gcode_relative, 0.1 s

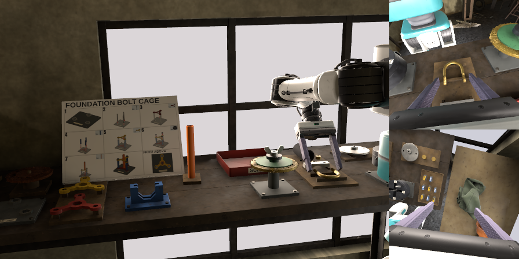R 347 -480 323, 0 0 -100, 0 -100 0, 128. L 407 96 38, -64 9 -77, 14 99 0, 92. Base. Camera -718 797 471, 95 -22 -22, -23 -97 -3

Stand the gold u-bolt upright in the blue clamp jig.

T2 G91 G1 X0.0 Y0.0 Z0.0 A0.0 B0.0 C0.0 S52.0
